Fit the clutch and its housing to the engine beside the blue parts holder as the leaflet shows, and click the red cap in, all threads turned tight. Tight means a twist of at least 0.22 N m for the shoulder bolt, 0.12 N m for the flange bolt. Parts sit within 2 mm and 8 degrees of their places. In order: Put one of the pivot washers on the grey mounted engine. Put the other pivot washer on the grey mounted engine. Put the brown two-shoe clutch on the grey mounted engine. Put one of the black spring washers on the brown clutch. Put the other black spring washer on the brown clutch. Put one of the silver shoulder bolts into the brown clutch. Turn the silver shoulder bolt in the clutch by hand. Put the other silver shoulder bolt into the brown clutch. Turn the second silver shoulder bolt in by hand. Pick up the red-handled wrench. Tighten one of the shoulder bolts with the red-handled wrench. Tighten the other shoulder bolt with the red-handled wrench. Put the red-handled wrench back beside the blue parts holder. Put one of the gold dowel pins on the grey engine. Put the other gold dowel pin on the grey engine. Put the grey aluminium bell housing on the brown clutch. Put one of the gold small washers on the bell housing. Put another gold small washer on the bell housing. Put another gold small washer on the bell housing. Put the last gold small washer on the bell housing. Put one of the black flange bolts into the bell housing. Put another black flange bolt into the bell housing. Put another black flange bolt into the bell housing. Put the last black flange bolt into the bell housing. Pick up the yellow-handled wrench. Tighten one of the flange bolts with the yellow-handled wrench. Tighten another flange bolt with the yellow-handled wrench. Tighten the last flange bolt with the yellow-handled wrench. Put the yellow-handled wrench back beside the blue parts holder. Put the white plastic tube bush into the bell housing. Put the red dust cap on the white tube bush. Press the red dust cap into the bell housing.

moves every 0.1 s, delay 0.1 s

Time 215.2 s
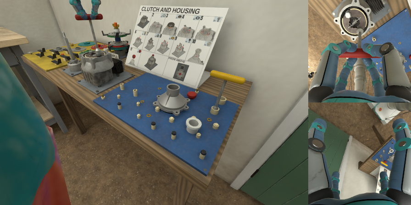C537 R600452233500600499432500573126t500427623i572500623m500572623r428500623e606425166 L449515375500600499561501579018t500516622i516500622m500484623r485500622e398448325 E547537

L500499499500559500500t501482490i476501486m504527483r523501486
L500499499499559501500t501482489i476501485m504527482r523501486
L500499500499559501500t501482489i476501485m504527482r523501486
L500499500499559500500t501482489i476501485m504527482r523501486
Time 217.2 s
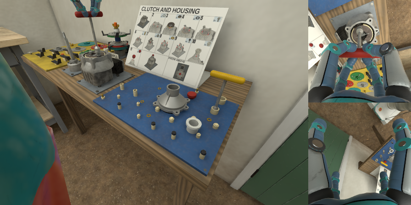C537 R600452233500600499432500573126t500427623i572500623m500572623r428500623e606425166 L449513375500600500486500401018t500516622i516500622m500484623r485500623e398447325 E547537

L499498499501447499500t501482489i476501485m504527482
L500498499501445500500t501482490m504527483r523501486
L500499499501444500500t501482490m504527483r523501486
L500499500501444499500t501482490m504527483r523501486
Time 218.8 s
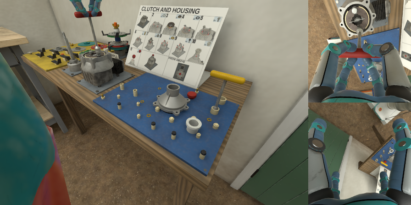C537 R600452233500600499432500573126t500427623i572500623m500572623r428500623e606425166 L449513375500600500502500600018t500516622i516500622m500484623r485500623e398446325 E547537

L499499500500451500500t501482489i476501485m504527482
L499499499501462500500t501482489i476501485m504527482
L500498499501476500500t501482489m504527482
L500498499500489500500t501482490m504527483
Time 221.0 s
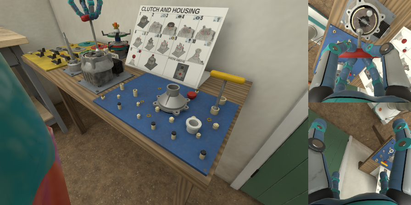C537 R600452233500600499432500573126t500427623i572500623m500572623r428500623e606425166 L449515375500600500438500579018t500516622i516500622m500484623r485500623e398447325 E547537

L499499500500537500500t501482489m504527482
L499499500500548500500t501482489m504527482
L500499500499554500500t501482490m504527483
L500499500499555501500t501482490m504527483
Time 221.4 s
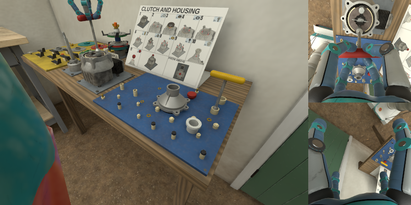C537 R600452233500600499432500573126t500427623i572500623m500572623r428500623e606425166 L449515375501600500484500599018t500516622i516500622m500484623r485500623e398447325 E547537

L500498500500555501500t501482490m504527483
L499498500500555500500t501482490m504527483
L499498499499555500500t501482489m504527482
L499498499499555501500t501482489m504527482
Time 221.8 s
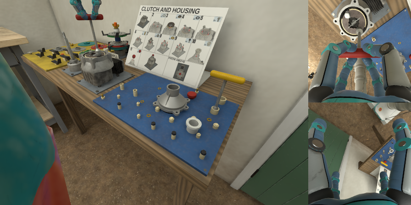C537 R600452233500600499432500573126t500427623i572500623m500572623r428500623e606425166 L449515375500600500561500579018t500516622i516500622m500484623r485500623e398447325 E547537

L500498500500555500500t501482489m504527482
L500498500500555500500t501482490m504527483
L499498499500555501500t501482490m504527483
L500498499499556501500t501482490m504527483
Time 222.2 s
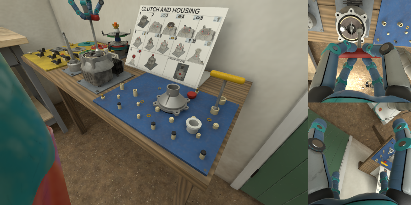C537 R600452233500600499432500573126t500427623i572500623m500572623r428500623e606425166 L449515375500600500599500510018t500516622i516500622m500484623r485500623e398447325 E547537

L500498500499556500500t501482489m504527482
L500498500499553500500t501482489m504527482
L499498499500543500500t501482489m504527482
L500498499500532500500m504527482
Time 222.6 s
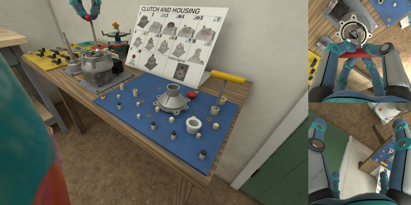C537 R600452233500600499432501573126t500427623i572500623m500572623r428500623e606425166 L449515375500600499577500436019t500516622i516500622m500484623r485500623e398448325 E547537

L500498500500518500500m504527482
L500498500500507500500t501482489m504527482
Lt501482489m504527482
Lt501482489m504527482
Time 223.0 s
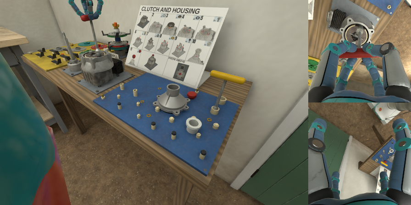C537 R600452233500600499432501573126t500427623i572500623m500572623r428500623e606425166 L449515375500600500555500417019t500516622i516500622m500484623r485500622e398447325 E547537

L500498499500500500500t501482490i477500486m504527482
L500498499500493500500t501482490m504527482
L500498499500486500500t501482490m504527482
L500495500500489500500t501482490m504527482
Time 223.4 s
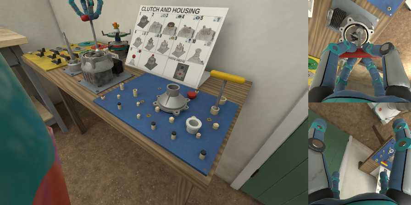C537 R600452233500600499432501573126t500427623i572500623m500572623r428500623e606425166 L449515375500600500562500421018t500516622i516500622m500484623r485500623e398447325 E547537

L499492500t501482490m504527482
L500490499t501482490m504527482
L501490498t501482490m504527482
L509492496500498500500t501482490m504527482
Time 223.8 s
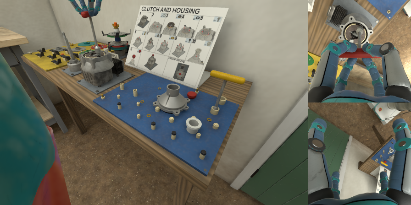C537 R600452233500600499432500573126t500427623i572500623m500572623r428500623e606425166 L449512375500600500567500426018t500516622i516500622m500484623r485500623e398447325 E547537

L519496493500494499500t501482490m504527482
L531501489499491499500t501482490m504527482
L541506486499489498500t501482490m504527482
L546508485499488498500t501482490m504527482e518531523
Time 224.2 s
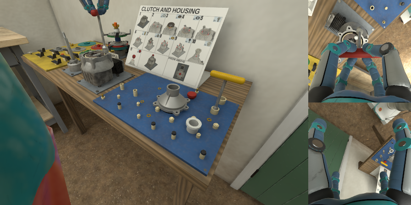C537 R600452233500600499432500573126t500427623i572500623m500572623r428500623e606425166 L460512372501600499574499432018t500516622i516500622m500484623r485500623e400452329 E547537

L545509485498488498500t501482490m504527482e522529522
L537507487498490498500t501482490m504527482
L529506489499492498500m504527482
L526506491499492499500t501482489m504527482
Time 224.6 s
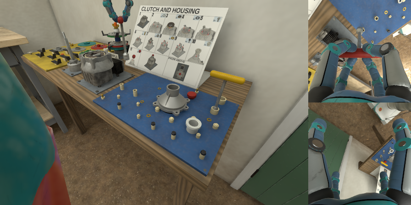C537 R600452233500600499432501573126t500427623i572500623m500572623r428500623e606425166 L477516366503600496583495445018t500516622i516500622m500484623r485500623e408464338 E547537

L528506490499492499500t501482489m504527482
L537508488499490498500t501482489m504527482
L546511484498488498500t501482490m504527482
L552513482497486498500t501482490m504527482
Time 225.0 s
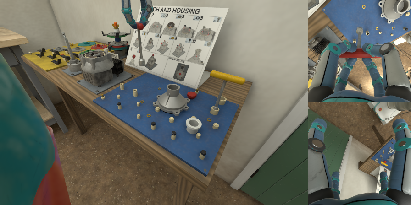C537 R600452233500600499432501573126t500427623i572500623m500572623r428500623e606425166 L492520361506600495590493457018t500516622i516500622m500484623r485500623e417472343 E547537

L555513481497485498500t501482490m504527482
L551512482497486498500t501482489m504527482
L545510484498487498500t501482489m504527482
L535507487498490499500t501482489m504527482
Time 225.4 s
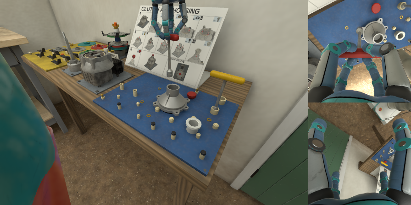C537 R600452233500600499432500573126t500427623i572500623m500572623r428500623e606425166 L514525353508599492597490477018t500516622i516500622m500484623r485500623e436482348 E547537

L528505490499492499500t501482490m504527482
L526506491499493499500t501482490m504527482
L529507489498492499500t501482489m504527482
L538508487498490499500t501482489m504527482
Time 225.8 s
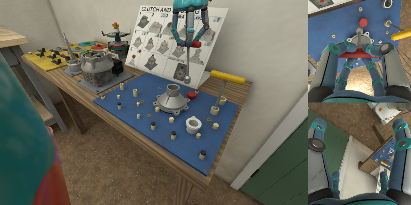C537 R600452233500600499432501573126t500427623i572500623m500572623r428500623e606425166 L528529349510599491599489489018t500516622i516500622m500484623r485500623e448486348 E547537

L545510485497488499500t501482489m503527482
L544510484497488499500t501482489m503527482
L538508486498490499500t501482490m503527482
L526504490499493499500t501482490m503527482
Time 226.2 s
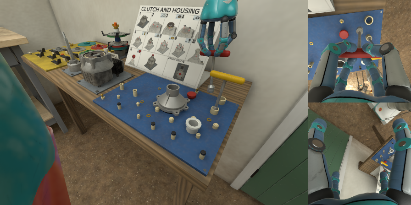C537 R600452233500600499432500573126t500427623i572500623m500572623r428500623e606425166 L546534343513599488599488506018t500516622i516500622m500484623r485500623e465490345 E547537

L515502494499496499500t501482490m503527482
L508501497499498499500t501482489m503527482
L504500498500499499500t501482489m503527482
Lt501482489m503527482
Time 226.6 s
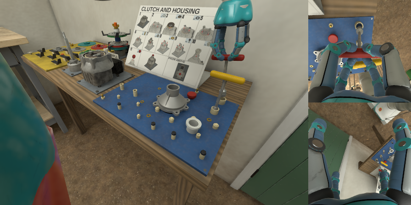C537 R600452233500600499432501573126t500427623i572500623m500572623r428500623e606425166 L553535341514598487598487512018t500516622i516500622m500484623r485500623e472491342 E547537

Lt501482490m503527482
Lt501482490m503527482
Lt501482490m503527482
Lt501482490m503527482
L501501500500499501500t501482490m503527482
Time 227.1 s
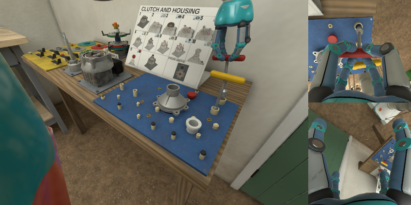C537 R600452233500600499432500573126t500427623i572500623m500572623r428500623e606425166 L553535341514598488598487512018t500516622i516500622m500484623r485500623e472491342 E547537

L502505501m503527482
L502507500m503527482
L501507500m503527482
L499504500m503527482
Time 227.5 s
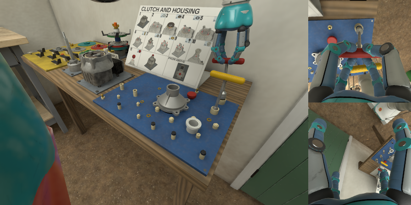C537 R600452233500600499432500573126t500427623i572500623m500572623r428500623e606425166 L554538341514598488598488513018t500516622i516500622m500484623r485500623e474492342 E547537

L498500501m503527482
L498500500500500501500t501482489m503527482
L499500500501500502500t501482489m503527482
L499500499502500502500m503527482
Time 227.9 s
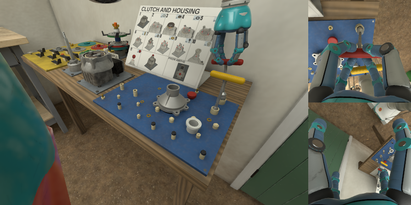C537 R600452233500600499432500573126t500427623i572500623m500572623r428500623e606425166 L553539341513598488598489513018t500516622i516500622m500484623r485500622e474492342 E547537

L500500499502500503500t501482490m503527482
L501500498503500503500t501483490m503527482
L502500497503500504500t501483490m503527482
L503501496503500505500t501483490m503527482
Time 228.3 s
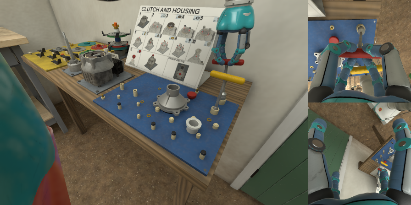C537 R600452233500600499432500573126t500427623i572500623m500572623r428500623e606425166 L554539341510599491599492513018t500516622i516500622m500484623r485500622e476491341 E547537

L504502496504500505500t501483490m503527482
L505502495504500505500t501483490m503527482
L505503495504500505500t501483490m503527482r523499486
L505504494504500505500t501483490m503527482r523499486
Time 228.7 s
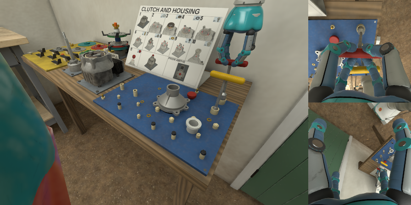C537 R600452233500600499432500573126t500427623i572500623m500572623r428500623e606425166 L556539339503600496599497513018t500516622i516500622m500484623r485500622e481490339 E547537

L504505495503500504500t501483490m503527482r523499486
L503506496t501482490m503527482r523499486
L501506498t501482490m503527482r523499486
Lt501482490i477499487m503527483r523499486
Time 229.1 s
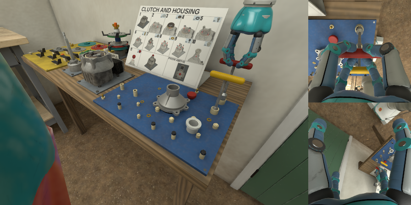C537 R600452233500600499432500573126t500427623i572500623m500572623r428500623e606425166 L558539338500600499599500512018t500516622i516500622m500485622r485500622e485489337 E547537

L499506500500500501500t501483490i477499487m503527483r523499486
Lt501483490i477499487m503527483r523499486
Lt501482490i477499487m503527483r523499486
L499505499t501482490i477499487m503527483r523499486
L499501499t501483490i477499487m503527483r523499486
L498496500499500500500t501483490i477499487m503527483r523499486
